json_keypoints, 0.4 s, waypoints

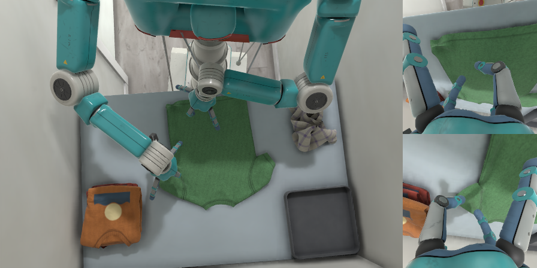R 487 -105 882, 13 4 -99, 37 93 8, 27, tips 0 -21 123, 96 0 109, 0 20 123, -96 0 108. L 278 -22 876, 19 -16 -97, -72 65 -25, 28, tips 0 21 123, 96 0 108, 0 -21 123, -92 0 112. Base. Camera 499 6 1932, -13 -1 -99, -7 100 0
{"right": {"points": [471.7, -109.8, 1001.3, 478.0, -127.2, 880.4, 495.4, -83.5, 884.3], "thumb": [0.0, -20.6, 122.9], "index": [95.9, 0.0, 108.6], "middle": [0.0, 20.0, 122.9], "ring": [-96.4, 0.0, 108.3]}, "left": {"points": [254.9, -3.0, 992.5, 260.5, -7.0, 870.3, 295.0, -38.0, 882.3], "thumb": [0.0, 20.8, 122.9], "index": [96.2, 0.0, 108.4], "middle": [0.0, -20.6, 122.8], "ring": [-92.0, 0.0, 112.2]}, "base": [0.0, 0.0, 0.000]}

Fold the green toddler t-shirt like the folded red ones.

{"right": {"points": [505.2, -110.0, 989.1, 509.3, -133.3, 869.1, 508.7, -86.0, 869.2], "thumb": [0.0, -20.8, 123.0], "index": [95.9, 0.0, 108.3], "middle": [0.0, 20.4, 123.0], "ring": [-97.1, 0.0, 108.6]}, "left": {"points": [265.2, -76.8, 982.6, 262.2, -64.8, 860.9, 279.8, -109.4, 865.6], "thumb": [0.0, 20.9, 123.0], "index": [95.9, 0.0, 108.6], "middle": [0.0, -20.9, 122.9], "ring": [-95.0, 0.0, 109.2]}}
